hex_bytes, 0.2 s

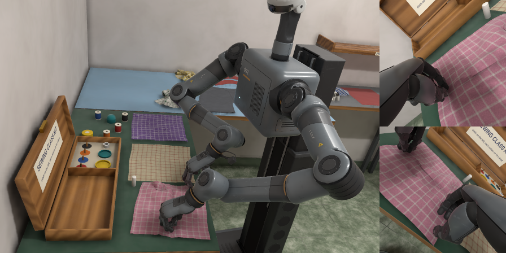R 121 790 987, 8 100 2, -98 8 -19, 23, tips 17 27 123, 25 66 124, 6 67 125, -13 40 67. L 35 803 780, 1 100 -1, 100 -1 6, 0, tips 19 -50 121, 25 -61 124, 6 -45 124, -13 -42 57. Camera 1625, 6 48 87, 99 -12 0

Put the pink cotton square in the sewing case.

7F686C7D37FB7FA8307CE7FF77180080F88F80080088C7FF8008008008038007F080980E800FFF800800800800800800800800800800800800
